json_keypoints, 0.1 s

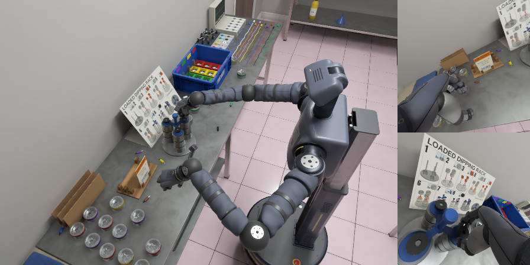R 694 -130 189, 5 1 -100, 78 -63 3, 24, tips 15 27 124, 25 64 125, 7 68 125, -10 43 56, -22 42 51. L 583 329 251, 0 -11 -99, -100 -9 0, 42, tips 15 -18 124, 23 -75 125, 6 -76 125, -10 -40 66, -21 -39 59. Base. Camera 245 929 1305, 22 -64 -74, -96 -29 -4
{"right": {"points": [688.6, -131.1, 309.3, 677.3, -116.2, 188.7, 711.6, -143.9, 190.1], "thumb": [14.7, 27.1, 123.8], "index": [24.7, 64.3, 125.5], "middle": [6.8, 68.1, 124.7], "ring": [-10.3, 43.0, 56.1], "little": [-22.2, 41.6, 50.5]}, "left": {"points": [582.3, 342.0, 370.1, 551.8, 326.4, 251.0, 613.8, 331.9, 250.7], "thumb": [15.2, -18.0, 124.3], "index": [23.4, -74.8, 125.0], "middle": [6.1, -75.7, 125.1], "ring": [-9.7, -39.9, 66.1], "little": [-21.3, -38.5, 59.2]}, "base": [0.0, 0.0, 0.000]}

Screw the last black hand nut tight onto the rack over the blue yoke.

{"right": {"points": [691.6, -132.7, 307.1, 685.5, -122.6, 186.8, 707.1, -143.7, 187.7], "thumb": [15.7, 35.1, 121.8], "index": [23.6, 60.3, 124.4], "middle": [6.9, 64.1, 123.7], "ring": [-10.7, 42.4, 55.7], "little": [-21.9, 41.6, 50.4]}, "left": {"points": [582.6, 341.4, 370.2, 552.1, 325.8, 251.1, 614.2, 331.3, 250.8], "thumb": [15.6, -17.7, 124.3], "index": [23.4, -74.9, 125.0], "middle": [6.2, -76.2, 125.0], "ring": [-9.8, -39.8, 66.1], "little": [-20.8, -38.8, 58.6]}, "base": [-0.1, 0.0, 0.000]}
